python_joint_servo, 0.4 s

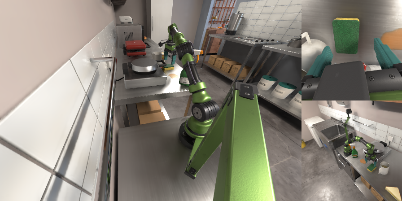R joints 35 46 -34 41 -14 113 26, 371 -416 81, 4 -7 -100, -87 50 -7, 94. Camera 25 427 378, 41 -66 -63, -85 -53 0
arm.servo_j([0.616, 0.809, -0.590, 0.714, -0.243, 1.977, 0.450])
arm.gripper.move(0.094)

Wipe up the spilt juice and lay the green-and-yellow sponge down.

arm.servo_j([0.613, 0.812, -0.587, 0.733, -0.227, 1.944, 0.462])
